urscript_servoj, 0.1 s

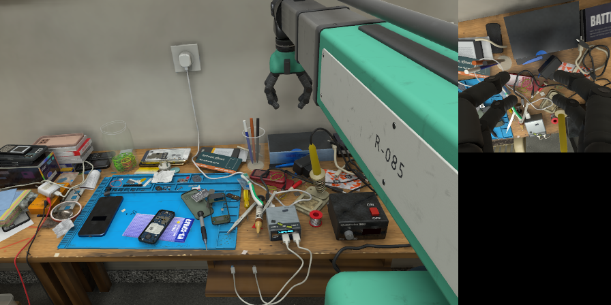R joints 84 130 164 -2 -85 104, 125 -791 224, -2 -9 -100, -99 14 1, 55, tips 18 -39 147, 18 32 146, -18 32 146, -18 -32 146. Torso joints 899. Camera 196 73 603, 11 -84 -53, -99 -7 -10
servoj([1.4668, 0.130, 0.164, -0.0312, -1.4864, 1.8123])
rq_move(143)
set_thumb([0.018, -0.039, 0.147])
set_index([0.018, 0.032, 0.146])
set_middle([-0.018, 0.032, 0.146])
set_ring([-0.018, -0.032, 0.146])
set_torso([0.899])

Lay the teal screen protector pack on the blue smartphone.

servoj([1.4046, 0.133, 0.167, -0.0347, -1.4690, 1.5948])
rq_move(142)
set_thumb([0.018, -0.038, 0.147])
set_index([0.018, 0.038, 0.147])
set_middle([-0.018, 0.038, 0.147])
set_ring([-0.018, -0.038, 0.147])
